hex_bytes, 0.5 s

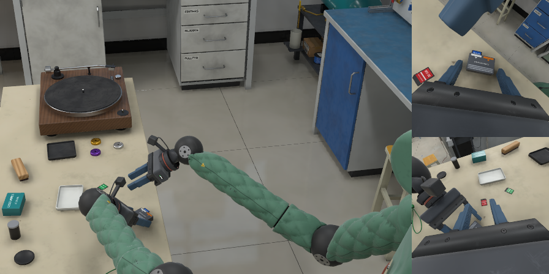R -204 1193 1567, -84 55 -3, -6 -4 100, 42. L -186 1292 1512, 53 67 52, 70 0 -71, 78. Camera 2109, 1 55 84, 100 -2 0

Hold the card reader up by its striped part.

7FF8027FE7FF8008009EE8007FF80B7F8801802D25
